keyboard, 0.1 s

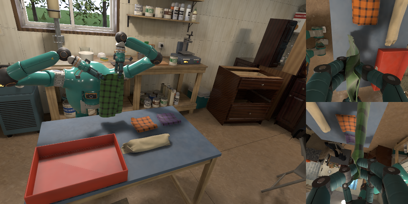R -273 374 983, 80 56 23, -42 24 88, 0, tips 0 -7 143, 12 8 145, -12 8 145. L -176 372 1028, 1 97 -26, 41 -24 -88, 0, tips 0 4 142, 12 -8 145, -12 -8 145. Base. Camera 689, 5 46 89, 99 -11 0

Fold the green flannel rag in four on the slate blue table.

-
